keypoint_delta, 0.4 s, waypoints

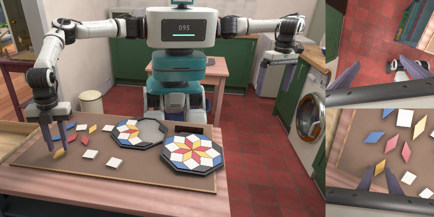R -365 501 634, 0 100 0, 99 0 15, 38. L 476 378 881, 0 100 0, -96 0 -29, 128. Base. Camera 545, 1 48 88, 100 -1 0

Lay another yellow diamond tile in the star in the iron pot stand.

R500519502498499500498500499 L500500500 B500500500
